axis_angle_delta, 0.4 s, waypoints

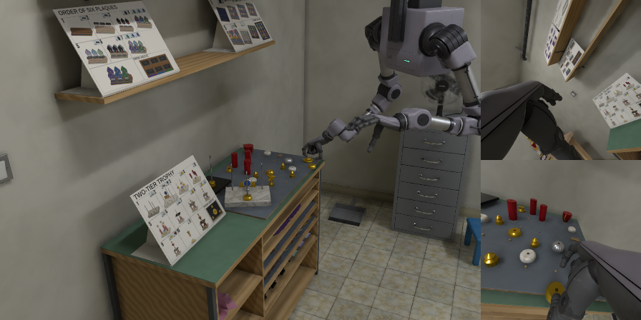R 269 -411 59, 27 16 -95, 46 -89 -2, 31, tips 16 15 109, 24 78 110, 5 43 74, -11 40 66, -27 37 59. L 420 286 427, 76 4 -65, -65 20 -73, 96, tips 15 12 123, 26 -105 124, 5 -106 125, -16 -106 122, -40 -102 103. Base. Camera 1233 1589 975, -25 -89 -38, -96 29 -4

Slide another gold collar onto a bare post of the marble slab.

right position: -0.6 -0.3 -1.5; rotation: 0.00 0.03 -1.00 2.0; gripper: 3.1; thumb: 0.0 0.0 0.0; index: 0.0 0.0 0.0; middle: 0.0 0.0 0.0; ring: 0.0 0.0 0.0; little: 0.0 0.0 0.0
left position: 0.0 0.0 0.0
base: 0.0 0.0 0.0
